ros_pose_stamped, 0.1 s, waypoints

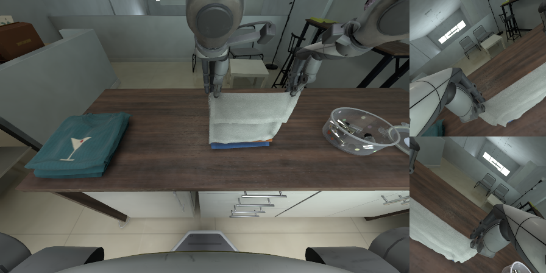R 511 -264 1163, 3 3 -100, 100 6 3, 0, tips 16 36 134, 25 51 135, 5 51 136, -11 51 131. L 506 -36 1162, 2 -2 -100, -100 0 -2, 0, tips 16 -35 133, 24 -50 134, 5 -51 135, -11 -51 131. Base. Head 0 49. Camera 133 -3 1379, 66 0 -75, 0 -100 0
right_pose: {position: {x: 0.5112, y: -0.2643, z: 1.1627}, orientation: {x: 0.685, y: 0.728, z: 0.022, w: 0.001}}
right_gripper: {position: 0.0000}
right_thumb: {thumb_x: 0.0163, thumb_y: 0.0364, thumb_z: 0.1336}
right_index: {index_x: 0.0251, index_y: 0.0509, index_z: 0.1347}
right_middle: {middle_x: 0.0051, middle_y: 0.0514, middle_z: 0.1355}
right_ring: {ring_x: -0.0112, ring_y: 0.0512, ring_z: 0.1312}
left_pose: {position: {x: 0.5063, y: -0.0365, z: 1.1622}, orientation: {x: -0.707, y: 0.707, z: -0.017, w: 0.000}}
left_gripper: {position: 0.0000}
left_thumb: {thumb_x: 0.0161, thumb_y: -0.0349, thumb_z: 0.1331}
left_index: {index_x: 0.0244, index_y: -0.0503, index_z: 0.1344}
left_middle: {middle_x: 0.0055, middle_y: -0.0509, middle_z: 0.1351}
left_ring: {ring_x: -0.0111, ring_y: -0.0511, ring_z: 0.1315}
base: {forward: 0.0000, left: 0.0000, turn_left: 0.000}
head: {pan: 0.001, tilt: 0.849}

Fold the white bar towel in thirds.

right_pose: {position: {x: 0.5116, y: -0.2813, z: 1.1568}, orientation: {x: 0.686, y: 0.728, z: 0.021, w: 0.002}}
right_thumb: {thumb_x: 0.0212, thumb_y: 0.0759, thumb_z: 0.1142}
right_index: {index_x: 0.0177, index_y: 0.0288, index_z: 0.1225}
right_middle: {middle_x: 0.0055, middle_y: 0.0383, middle_z: 0.1281}
right_ring: {ring_x: -0.0113, ring_y: 0.0518, ring_z: 0.1311}
left_pose: {position: {x: 0.5059, y: -0.0535, z: 1.1551}, orientation: {x: -0.706, y: 0.708, z: -0.018, w: 0.000}}
left_thumb: {thumb_x: 0.0210, thumb_y: -0.0742, thumb_z: 0.1141}
left_index: {index_x: 0.0182, index_y: -0.0290, index_z: 0.1223}
left_middle: {middle_x: 0.0054, middle_y: -0.0387, middle_z: 0.1282}
left_ring: {ring_x: -0.0111, ring_y: -0.0508, ring_z: 0.1315}
base: {forward: 0.0001, left: -0.0003, turn_left: 0.000}
head: {pan: 0.014, tilt: 0.841}
